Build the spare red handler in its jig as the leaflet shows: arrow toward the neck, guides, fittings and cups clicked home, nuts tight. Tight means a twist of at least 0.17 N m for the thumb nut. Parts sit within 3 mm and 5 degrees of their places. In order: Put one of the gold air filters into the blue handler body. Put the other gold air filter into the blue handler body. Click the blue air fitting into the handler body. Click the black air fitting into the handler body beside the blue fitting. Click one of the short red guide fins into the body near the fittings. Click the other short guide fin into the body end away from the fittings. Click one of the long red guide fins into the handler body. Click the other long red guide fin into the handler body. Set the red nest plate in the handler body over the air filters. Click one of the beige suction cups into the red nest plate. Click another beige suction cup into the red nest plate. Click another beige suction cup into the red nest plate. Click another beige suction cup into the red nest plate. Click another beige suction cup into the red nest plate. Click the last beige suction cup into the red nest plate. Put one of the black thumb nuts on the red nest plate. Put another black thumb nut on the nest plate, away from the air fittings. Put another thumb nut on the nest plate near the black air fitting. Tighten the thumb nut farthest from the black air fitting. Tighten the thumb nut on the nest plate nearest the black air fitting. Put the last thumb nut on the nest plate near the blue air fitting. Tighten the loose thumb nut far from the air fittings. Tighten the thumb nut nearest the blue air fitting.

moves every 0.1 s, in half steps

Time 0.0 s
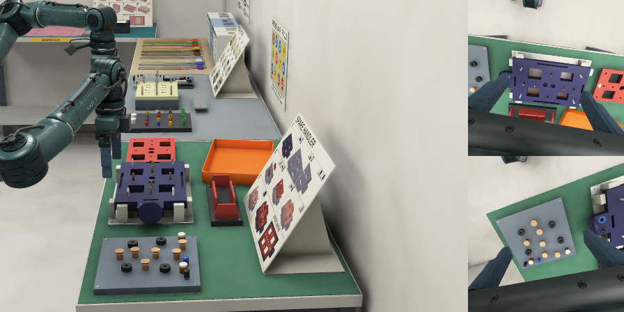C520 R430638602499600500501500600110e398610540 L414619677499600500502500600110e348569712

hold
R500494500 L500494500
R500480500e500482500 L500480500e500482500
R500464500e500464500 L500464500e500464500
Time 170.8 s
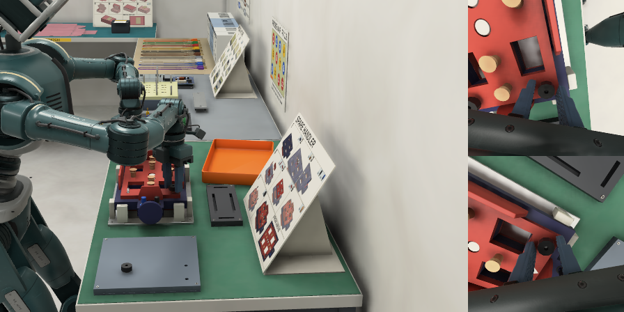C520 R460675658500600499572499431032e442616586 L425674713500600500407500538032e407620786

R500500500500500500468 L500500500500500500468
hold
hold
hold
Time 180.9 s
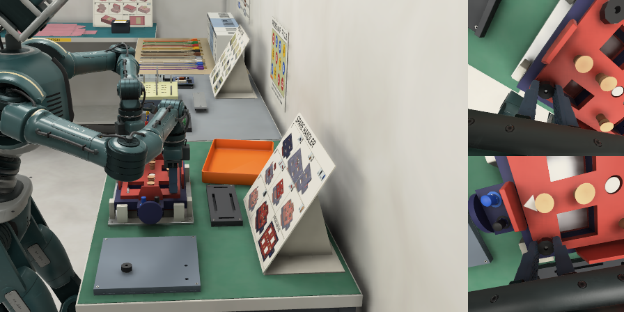C520 R459675658500600499500501600022e440626587 L425675713500600500537500407022e408612786

R500502500500604498500 L500502500500606498500
R500502500500604498500e498510500 L500502500500604498500
R500502500500604498500 L500502500500604498500e502490496
R500502500502606498500 L500502500500606500500
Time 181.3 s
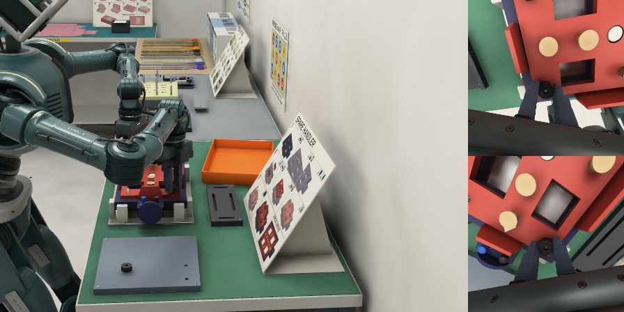C520 R459675658499600499571501571022e440628587 L425675713500600500460500408022e408611786

R500502500502604498500 L500502500500604498500
R500502500500604498500 L500502500502604498500
R500502500500580498500e498508502 L500502500502582498500
R500502500500540498500 L500502500500540500500
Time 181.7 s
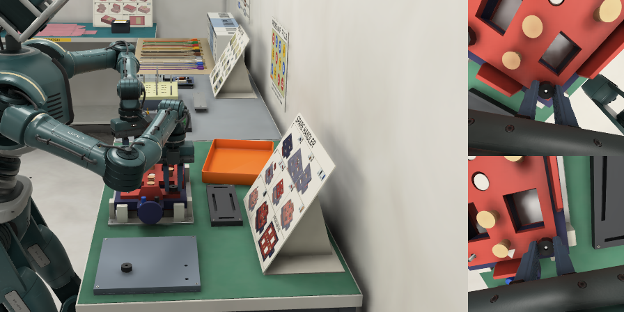C520 R459675658499600499600501507022e439632588 L425675713500600500409500457022e408610786

L500502500500510500500
hold
hold
R500502500500500498515 L500502500500498500515
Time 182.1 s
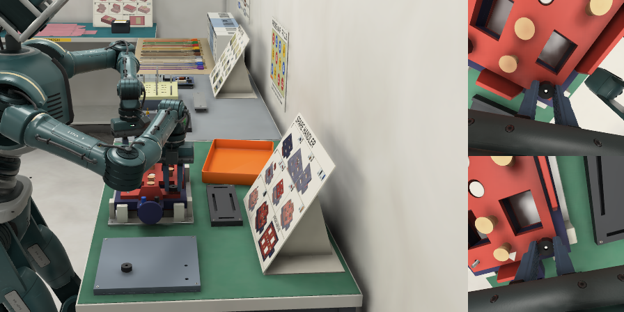C520 R459675658499600499600501502022e439631588 L425675713500600500408500462022e408610786

R500502500500500498510 L500502500500498500510
hold
hold
R502498500500476500500 L500500500500476500500
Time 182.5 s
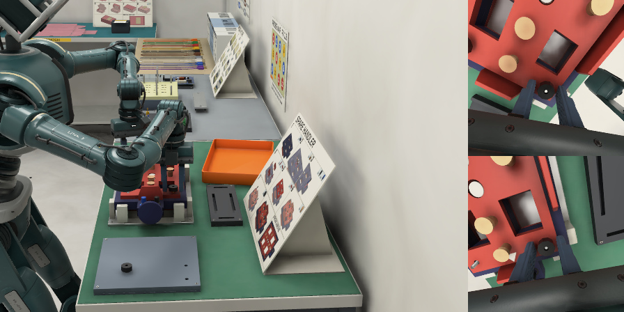C520 R459675658500600499600500502032e439632588 L425675713500600500408500461032e408610786

R502498500500434500500 L500500500500436500500
R500500500500406500500 L500500500500406500500e500498502
R498500500500398502500 L500500500500396500500
R500500500500396502500 L500500498500396500500
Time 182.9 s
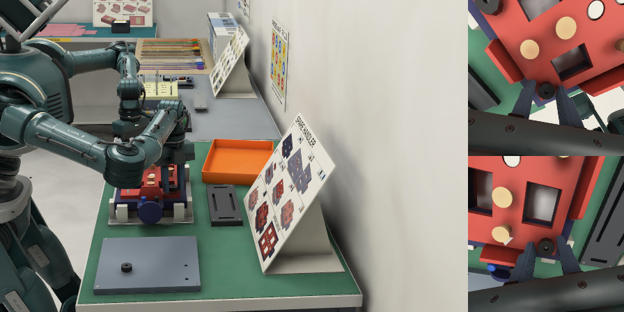C520 R459675658500600500581500559032e440629587 L425675713500600500447500415032e408610786

R502500500498394500500 L500500500500396500500
R500500500498396500500e504480498 L500500500500396500500
R498500500500396502500 L500500500498394500500
R500500500500394502500 L500500500498394500500
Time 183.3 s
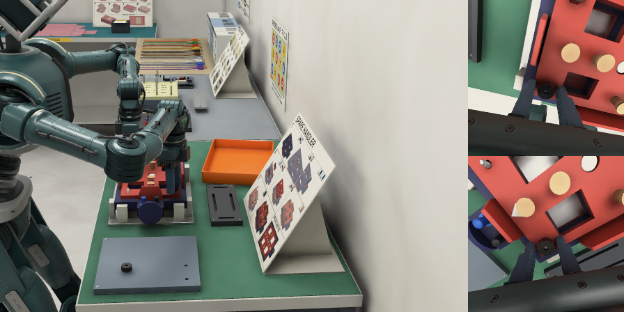C520 R459675658500600499516501599032e440626587 L425675713500600500522500402032e408612786

R500500500500394500500 L500500500500394500500
R500498502500396500500 L500500500500396502500e500504502
R500500500498396500500 L500500500500398500500
R500500500498396500500e504482500 L500500500500396500500
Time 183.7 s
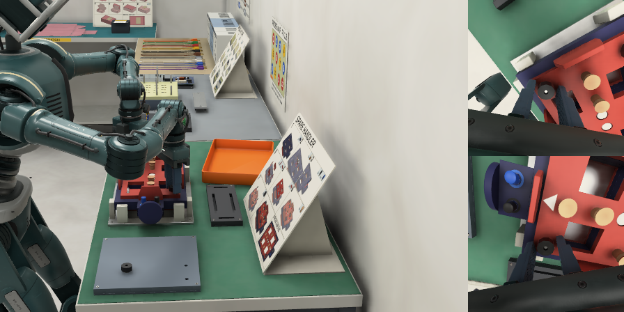C520 R459675658500600499440501580032e441624586 L425675713501600500585500447032e408614786

R500500500500396502500 L500500500498396500500
R500500500500396502500 L502500500498396500500
R500500500500396500500 L500500500500396502500e500502502
R502500500500396500500 L500500500500396502500
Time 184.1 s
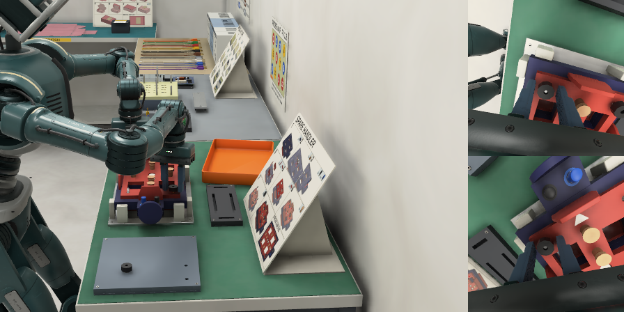C520 R459675658500600500401500515032e441621586 L425675713500600500598500522032e408615786

R500500498498394500500 L500500500500394500500
R500500500498396500500 L500500500500396500500
R500500502500396500500 L500500500498396500500
R500500500500396502500e502486500 L500500500498420500500
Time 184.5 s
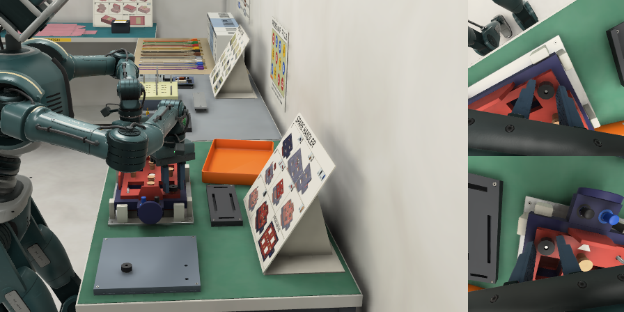C520 R460675659500600500420500440032e441620586 L425675713501600500553500585032e407617786

R500500498498398500500 L500500500500462500500
R500500500500396500500 L500500500500490500468
R500500500500396500500
R500500500498396500500
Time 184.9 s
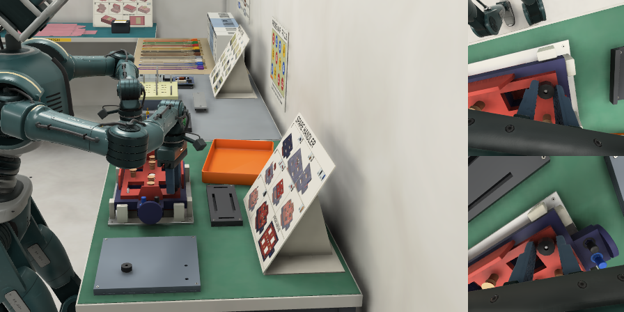C520 R460675658500600500485500401032e442618586 L425675713501600500537500593023e407618786

R500500500498396500500
R500500500500396502500
R500500500500396502500e502490502
R500500500500420500500
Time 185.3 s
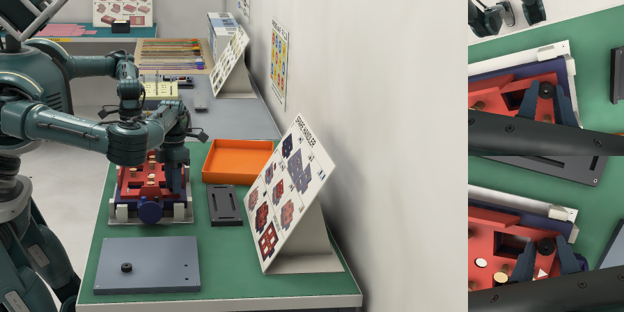C520 R460675658500600499560500420032e442616586 L425675713501600500538500593022e407618786

R500500500500462500500
hold
hold
R500500500500500500468
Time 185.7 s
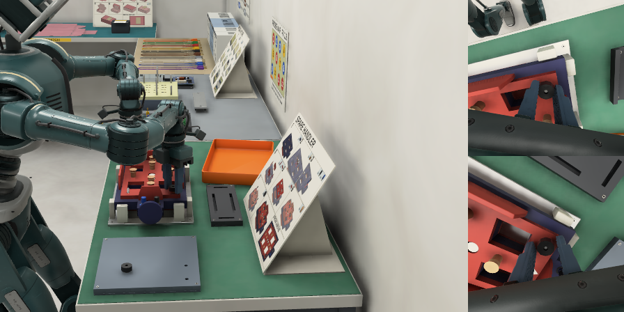C520 R460675658500600499572500431032e442616586 L425675713501600500538500593022e407618786

hold
hold
hold
R500500500500508500500
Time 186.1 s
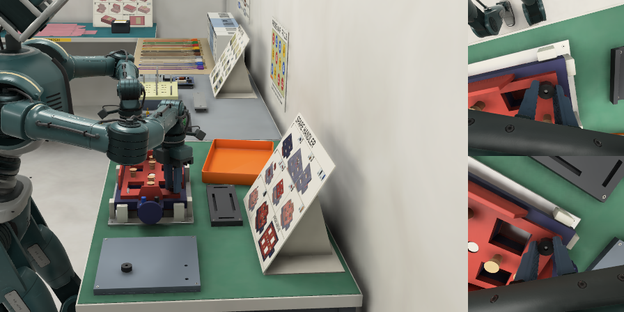C520 R459675658500600500572500431022e442616586 L425675713501600500538500593022e407618786

R500500500500544500500
R500500500500584498500
R500500500500602498500e500502500
R500500500500604498500
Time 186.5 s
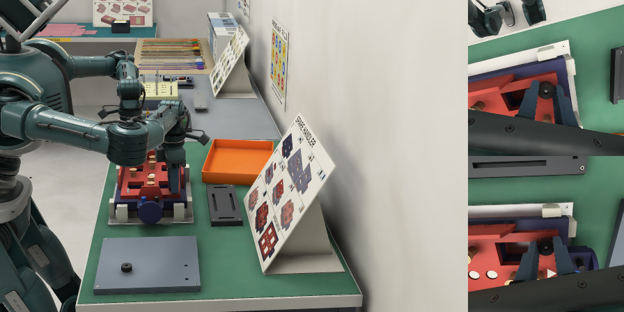C520 R459675658500600499519499402022e442617586 L425675713501600500538500593022e407618786

R500500500500604498500
R500500500500606498500
R500500500500606498500
R500500500500606498500e500502502
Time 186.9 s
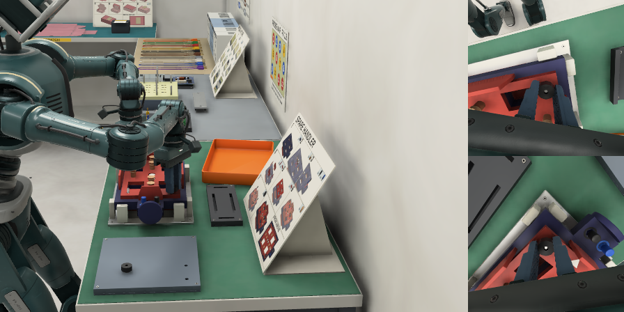C520 R459675658499600499444499417022e442619586 L425675713501600500538500593022e407618786

R500500500500606498500
R500500500502608498500
R500500500502606498500
R500500500500604498500 L500500500500508500500
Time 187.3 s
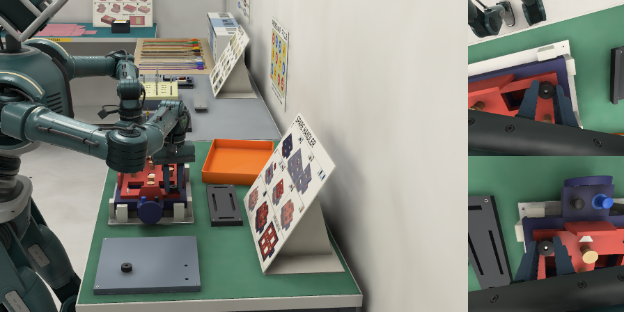C520 R459675658499600499402499483022e441621586 L425675713501600500538500592022e407618786

R500500500500606498500e500504502 L500500500500542500500
R500500500500604498500 L500500500502578500500
R500500500500604498500 L500500500502594500500e504488500
R500500500500606498500 L500500500502598500500
